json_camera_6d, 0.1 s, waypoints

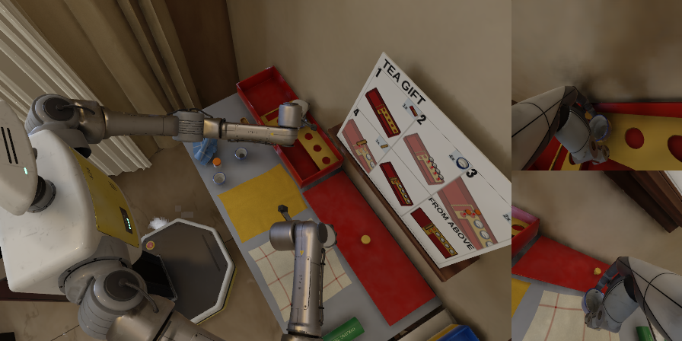R 199 217 1023, 7 40 92, 99 -17 0, 27, tips 13 19 134, 17 75 135, 7 49 68, -11 46 60. L 179 -193 1279, 6 39 92, -35 87 -35, 38, tips 13 -14 134, 16 -88 135, 7 -47 80, -11 -44 71. Base. Camera 1169, -6 -39 -92
{"right": {"position": [0.199, 0.217, 1.023], "rotation": [-0.155, -0.902, 0.403, 0.986, -0.169, 0.002], "gripper": 0.027, "thumb": [0.013, 0.019, 0.134], "index": [0.017, 0.075, 0.135], "middle": [0.007, 0.049, 0.068], "ring": [-0.011, 0.046, 0.060]}, "left": {"position": [0.179, -0.193, 1.279], "rotation": [0.933, 0.304, -0.191, -0.354, 0.868, -0.348], "gripper": 0.038, "thumb": [0.013, -0.014, 0.134], "index": [0.016, -0.088, 0.135], "middle": [0.007, -0.047, 0.080], "ring": [-0.011, -0.044, 0.071]}, "base": [0.000, 0.000, 0.000]}

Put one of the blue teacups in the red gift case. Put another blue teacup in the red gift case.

{"right": {"position": [0.200, 0.217, 1.023], "rotation": [-0.166, -0.902, 0.399, 0.984, -0.176, 0.012], "gripper": 0.012, "thumb": [0.011, 0.036, 0.131], "index": [0.019, 0.061, 0.132], "middle": [0.007, 0.048, 0.068], "ring": [-0.011, 0.046, 0.060]}, "left": {"position": [0.177, -0.208, 1.246], "rotation": [0.933, 0.305, -0.190, -0.355, 0.867, -0.349], "gripper": 0.040, "thumb": [0.013, -0.014, 0.134], "index": [0.016, -0.092, 0.135], "middle": [0.007, -0.047, 0.080], "ring": [-0.011, -0.044, 0.071]}, "base": [0.000, -0.001, 0.000]}
